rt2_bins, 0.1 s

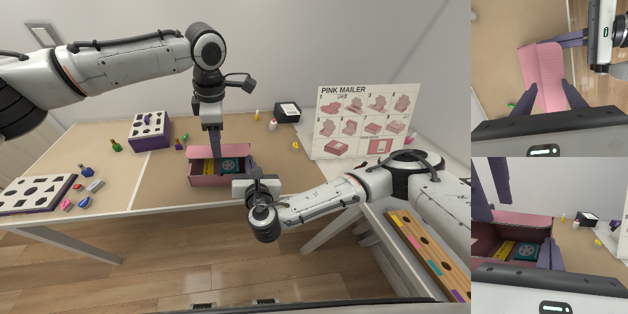R 518 -72 910, 96 0 -29, -1 -100 -3, 2. L 510 34 995, 11 1 -99, -99 -3 -11, 65. Base. Head -3 47. Camera 149 -4 1322, 68 -4 -73, -5 -100 0

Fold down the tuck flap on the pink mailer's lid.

0 128 128 128 128 128 128 255 131 128 119 128 117 128 127 128 128 128 128 128
